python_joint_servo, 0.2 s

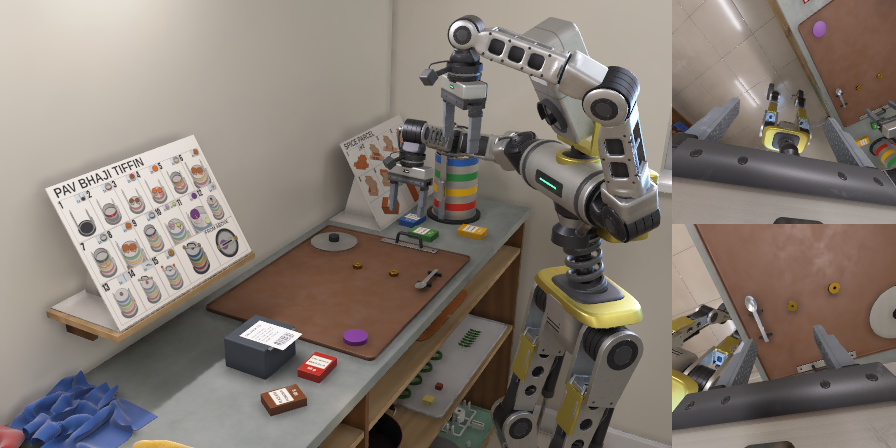R joints 52 75 -35 128 92 -102 10, 346 -297 198, 11 8 -99, 63 -78 0, 74. L joints 158 13 -130 67 -26 106 -141, 389 109 507, 0 0 -100, 0 -100 0, 110. Torso joints 477. Base. Camera 1001 1452 928, -24 -89 -38, -97 26 0
right.servo_j([0.899, 1.303, -0.614, 2.235, 1.597, -1.774, 0.176])
right.gripper.move(0.074)
left.servo_j([2.757, 0.223, -2.264, 1.168, -0.453, 1.852, -2.461])
left.gripper.move(0.110)
torso.move(0.477)
base.move(0.000, 0.000, 0.000)

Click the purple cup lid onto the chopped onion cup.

right.servo_j([0.983, 1.094, -0.739, 2.166, 1.477, -1.816, 0.254])
left.servo_j([2.757, 0.225, -2.265, 1.172, -0.453, 1.849, -2.461])
torso.move(0.478)
